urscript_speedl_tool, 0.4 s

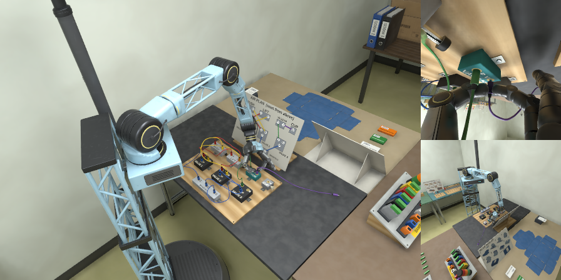R 122 1332 1218, 10 73 -67, 99 1 16, 6, tips 0 -17 158, 30 95 176, 0 13 160, -30 94 177. Camera 1393, -7 66 75, 99 11 0

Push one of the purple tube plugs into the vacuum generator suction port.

speedl(in_tool([-0.011, 0.000, 0.008, 0.02, 0.02, 0.02]), a=5)
rq_move(230)
set_thumb([0.000, -0.010, 0.000])
set_index([0.000, 0.000, 0.000])
set_middle([0.000, 0.010, 0.000])
set_ring([0.000, 0.000, 0.000])
